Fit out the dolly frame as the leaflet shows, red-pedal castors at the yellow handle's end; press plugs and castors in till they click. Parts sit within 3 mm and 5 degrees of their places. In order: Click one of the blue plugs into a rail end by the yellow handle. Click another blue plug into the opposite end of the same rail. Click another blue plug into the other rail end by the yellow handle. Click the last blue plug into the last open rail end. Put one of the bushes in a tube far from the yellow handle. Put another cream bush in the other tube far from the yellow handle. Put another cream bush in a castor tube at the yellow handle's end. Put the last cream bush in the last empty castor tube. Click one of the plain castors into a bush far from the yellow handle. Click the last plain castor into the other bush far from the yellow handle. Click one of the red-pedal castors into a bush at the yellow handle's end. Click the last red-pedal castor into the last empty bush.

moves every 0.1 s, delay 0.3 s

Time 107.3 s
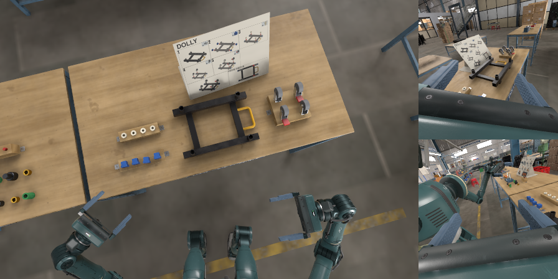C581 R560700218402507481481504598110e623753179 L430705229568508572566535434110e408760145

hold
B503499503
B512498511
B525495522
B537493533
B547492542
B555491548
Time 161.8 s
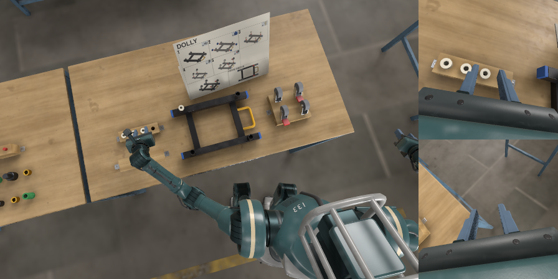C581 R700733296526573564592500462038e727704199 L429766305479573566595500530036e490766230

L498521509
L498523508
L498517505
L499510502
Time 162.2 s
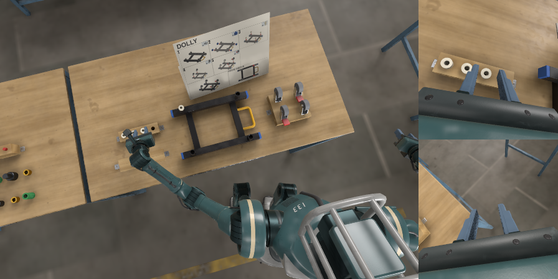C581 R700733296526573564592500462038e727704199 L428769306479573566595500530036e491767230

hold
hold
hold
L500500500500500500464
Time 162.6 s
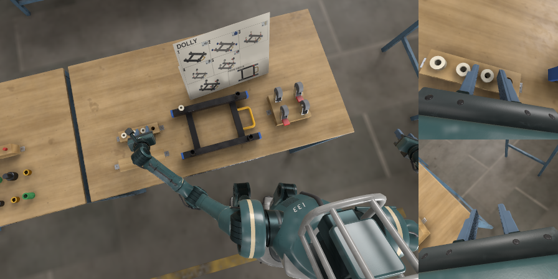C581 R700733296526573564592500462038e727704199 L428775308480573566595499530036e492768230

hold
hold
hold
hold
hold
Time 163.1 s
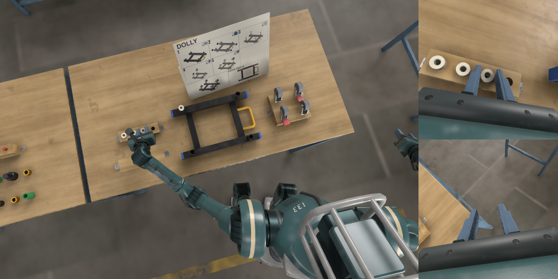C581 R700733296526573564592500462038e727704199 L428775308479573566595500530024e492768230

L500493500
L500483500
L506475497500502500500e492494499
L517475491500506500500
L530480485500510500500
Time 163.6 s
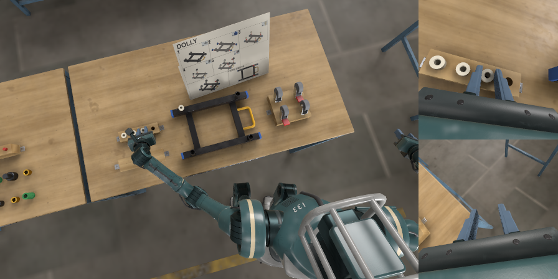C581 R700733296526573564592500462038e727704199 L428773308479573566595500530023e492767231

L540485479499513500500
L545490476499516500500
L547491473500517500500
L547491473500516499500
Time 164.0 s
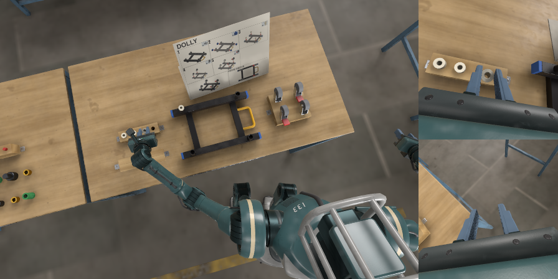C581 R700733296526573564592500462038e727703199 L436764304485573567598500521023e492768227

L547491472499516499500e505507475
L546491470499517500500e496502461
L545491469500517500500e491497452
L545491469500516500500e490493450
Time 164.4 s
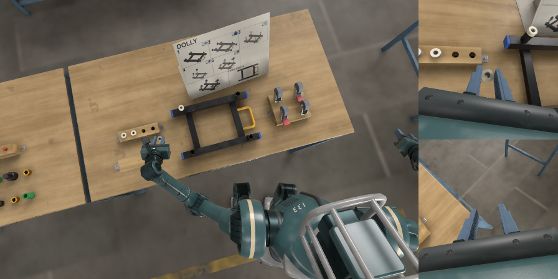C581 R700733296526573564592500462038e727703199 L456759293501573569600500498023e496773219

L542491471500515500500e491489451
L536493474500513499500e492487457
L527495480500510499500e494488467
L516497488500506499500e496491480
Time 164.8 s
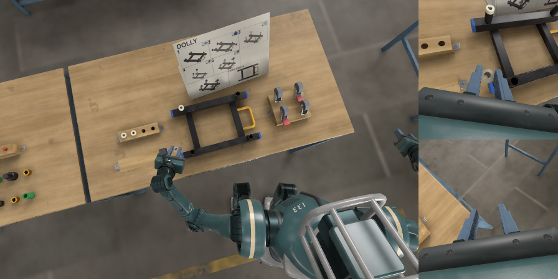C581 R700733296526573564592500462038e727704199 L475756280516573566597501475023e493770199

L507498495
hold
hold
L505502512499500500500
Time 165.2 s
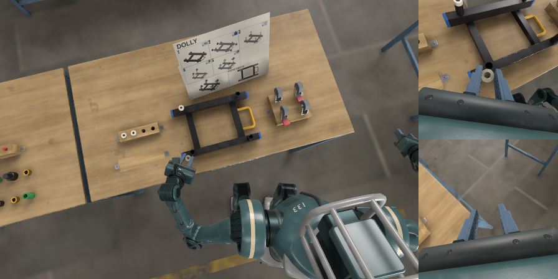C581 R700733296526573564592500462038e727704199 L485753273525573564593500464023e492767189

L509504522
L508507521
L505510514500500499500
L502512506
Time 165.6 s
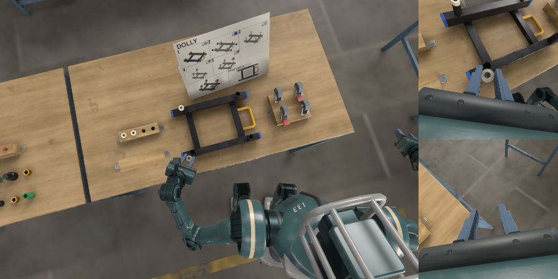C581 R700733296526573564592500462038e727704199 L487754276525573563593500463023e490766191

L500514502
L500517501
L500514500
L500508499
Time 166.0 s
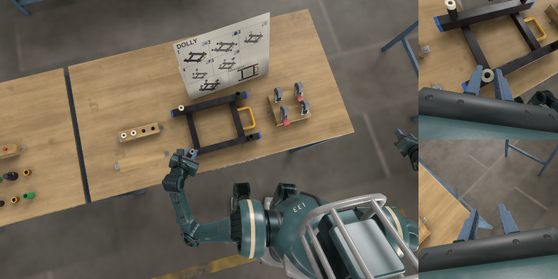C581 R700733296526573564592500462038e727704199 L488758281525574563593499463023e491767192

L500504500
hold
hold
L500500500500500500500
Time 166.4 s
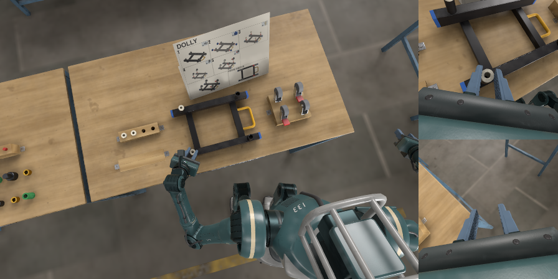C581 R700733296526573564592500462038e727704199 L488762281526573563593499464023e493769190

hold
hold
hold
L500500500500500500514
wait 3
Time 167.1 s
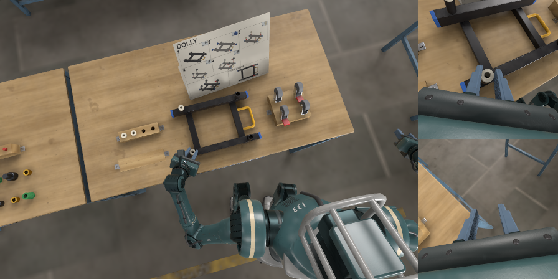C581 R700733296526573564592500462038e727704199 L488762281526573564593499464023e494769190

L499496499
L499484497
L493475500500498500500
L477477509501493500500
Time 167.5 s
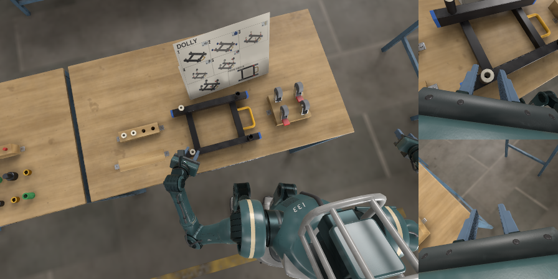C581 R700733296526573564592500462038e727704199 L488762281526573563593499464037e493768191

L462484517501489500500
L451492521501485500500
L447497522502483500500
L445500522502483500500
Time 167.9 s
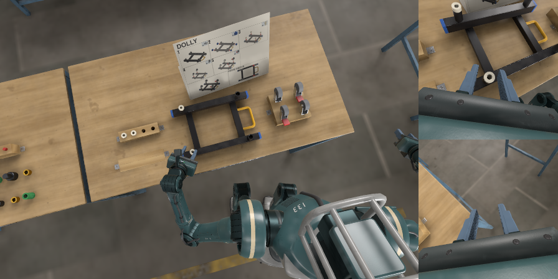C581 R700733296526573564592500462038e727704199 L482753283521572566595499470037e486765196

L444501520502483501500
L443503518502482501500e489490511
L443507517502482501500
L445512516502483500500
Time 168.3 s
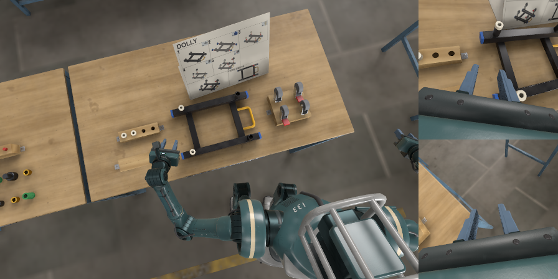C581 R700733296526573564592500462038e727704199 L459752292506571570600499493037e481761203

L446518514501484500500
L451522511501485501500
L457525509501486501500e507507520
L468522506501489501500e512511524
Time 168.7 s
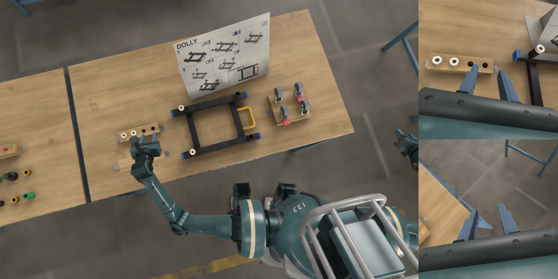C581 R700733296526573564592500462038e727704199 L435756299488570571598499518037e477758208

L480517504501493500500e511510520
L491508502
hold
hold
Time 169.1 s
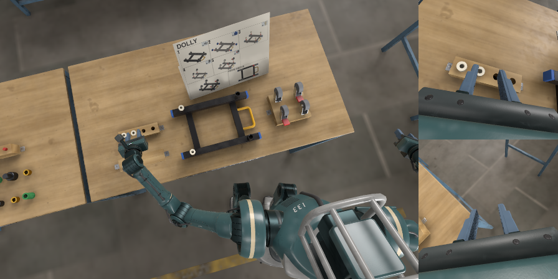C581 R700733296526573564592500462038e727703199 L419765302475569568594500535037e480761216

hold
L498512504500500501500
L496522507500499501500
L497523507
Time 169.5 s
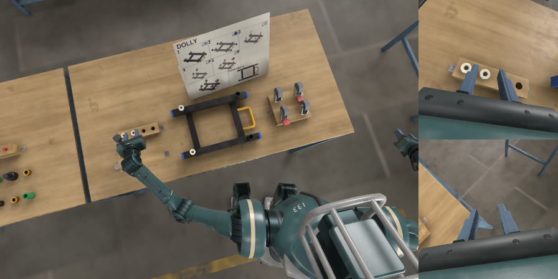C581 R700733296526573564592500462038e727704199 L418766302474568568593500536037e481761217

L498517505
L499509502
hold
hold
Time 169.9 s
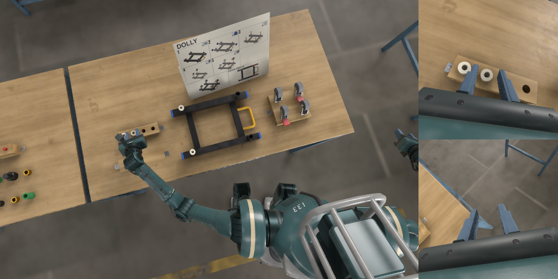C581 R700733296526573564592500462038e727704199 L417775305473568568593500537037e483763218

hold
L500500500500500500463
hold
hold
hold
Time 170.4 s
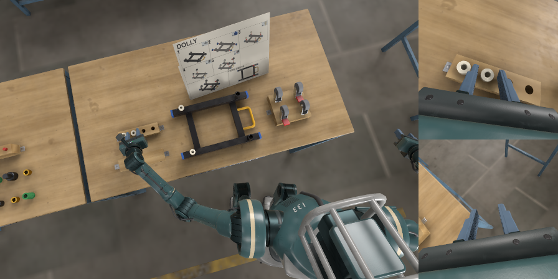C581 R700733296526573564592500462038e727704199 L417775305473568568593500537034e483763219

hold
hold
L500494500
L500483500
L506473502500501500500
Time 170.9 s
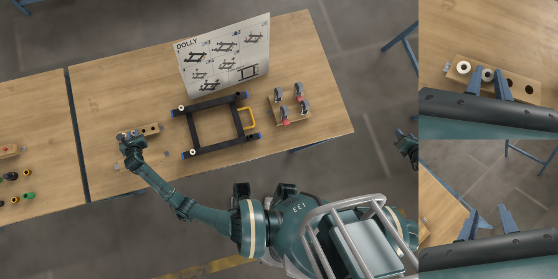C581 R700733296526573564592500462038e727704199 L417775305473568568593500537023e483763219

L516468507500504500500e497495510
L529468513500507499500e503499517
L537470515499508500500e509503524
L542472517500509500500e514505528
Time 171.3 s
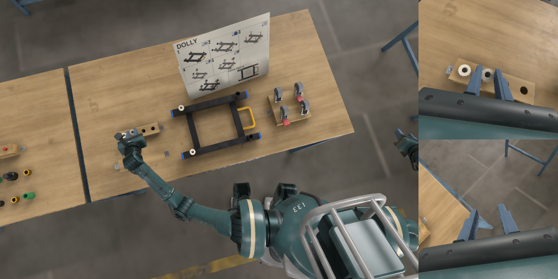C581 R700733296526573564592500462038e727704199 L418767305474568568593501536023e481761221

L545473518500510500500e514503528
L547476519500511500500
L549481519500511500500
L550486518500512499500
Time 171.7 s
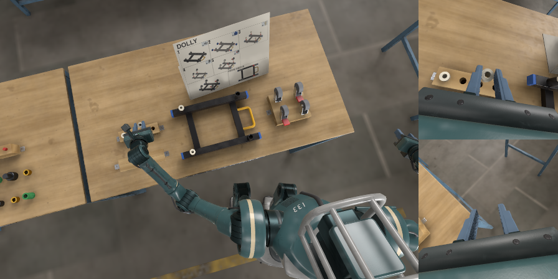C581 R700733296526573564592500462038e727704199 L434755312482568571597501524023e486762231

L552491518500512499500
L552494517500512500500
L553497517500512500500e510503509
L554499517500512500500e511503509
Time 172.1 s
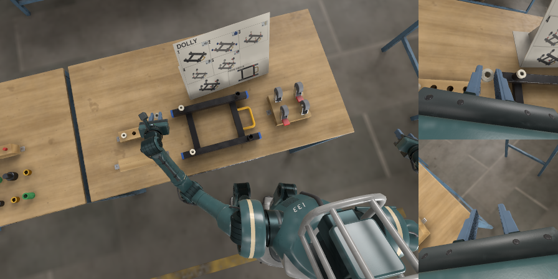C581 R700733296526573564592500462038e727704199 L452747320492569572600501510023e488762237

L553500516501512499500e513504510
L553501515501513499500
L554501515500513500500
L554502514500512500500
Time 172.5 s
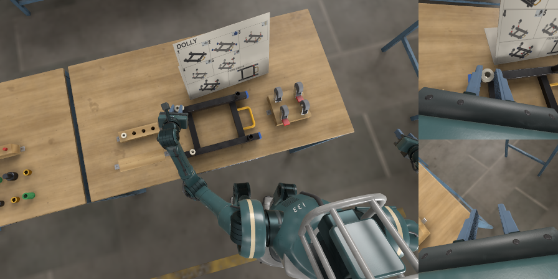C581 R700733296526573564592500462038e727704199 L478746328506569572600501490023e494764242

L555504513500512500500
L554506512500512500500
L553508512500513500500e516503509
L552510511500512499500e516502507
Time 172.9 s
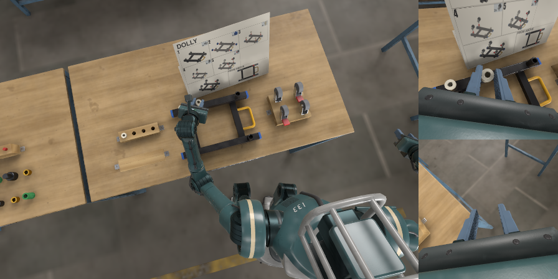C581 R700733296526573564592500462038e727704199 L501747335520569570596501472023e502765248

L550511509500512499500
L543509508500510500500
L533508506500508500500
L520505503
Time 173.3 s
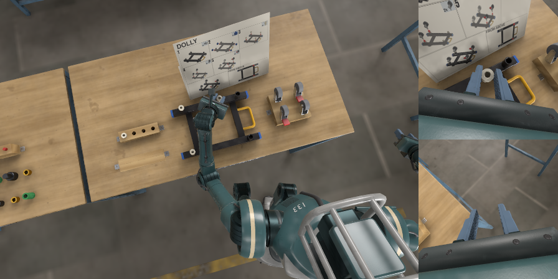C581 R700733296526573564592500462038e727703199 L523751340532569565590500456023e509766252

L508502501500502500500
L501501500500501500500
hold
L500500500
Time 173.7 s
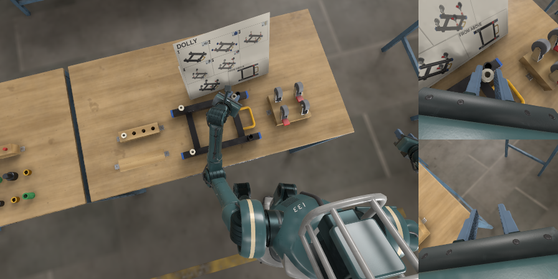C581 R700733296526573564592500462038e727703199 L535753342538569562585500447023e513767253

L504500505
L510502515
L511505519501500499500
L509509515
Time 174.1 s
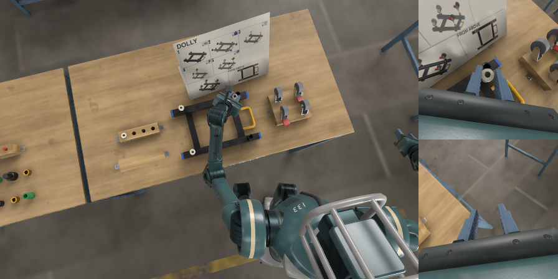C581 R700733296526573564592500462038e727703199 L535753342539569562585500447023e513767254

L505512508
L502514503
L500515500
L499515500
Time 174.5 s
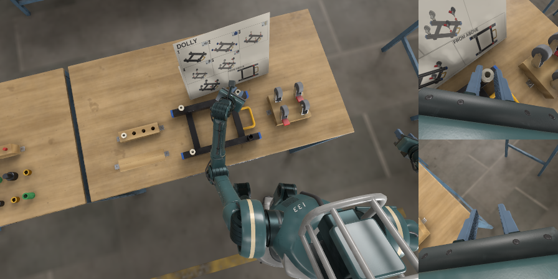C581 R700733296526573564592500462038e727703199 L539756349539568562585500447023e516766256

L500511500
L500506500
hold
hold
